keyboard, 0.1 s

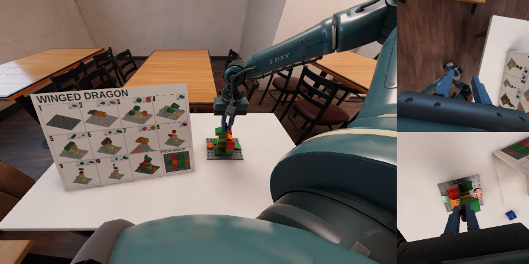R 110 358 405, 0 100 0, -100 0 0, 14. L -431 258 -10, 0 100 0, 10 0 100, 40. Base. Head -30 44. Camera 504, 0 69 72, 100 0 0

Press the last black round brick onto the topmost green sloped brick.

R> x14
